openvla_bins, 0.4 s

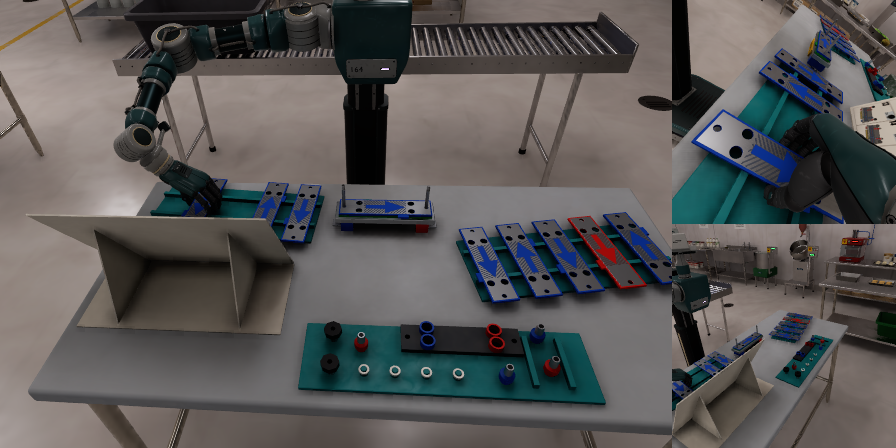R -345 -56 1184, 5 67 74, 99 8 -14, 54, tips 15 12 125, 21 81 126, 4 81 126, -13 81 122, -27 82 109. Base. Camera 751, -4 -75 -66

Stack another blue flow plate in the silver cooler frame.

128 128 128 128 128 128 94 130 159 119 127 111 125 128 120 126 129 123 127 127 126 128 128 128 128
